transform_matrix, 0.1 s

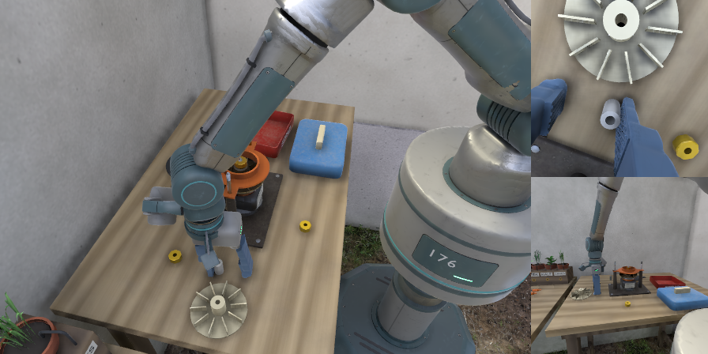R 445 -405 14, 0 1 -100, 45 -89 -1, 56. Base. Camera 711 -124 620, -61 -38 -69, -52 85 0
matrix: 0.892 0.453 -0.004 0.445 0.453 -0.892 0.006 -0.405 -0.001 -0.007 -1.000 0.014; gripper: 0.056
base: 0.000 0.000 0.000

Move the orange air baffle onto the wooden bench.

matrix: 0.891 0.454 -0.005 0.445 0.454 -0.891 0.007 -0.405 -0.001 -0.008 -1.000 0.016; gripper: 0.090
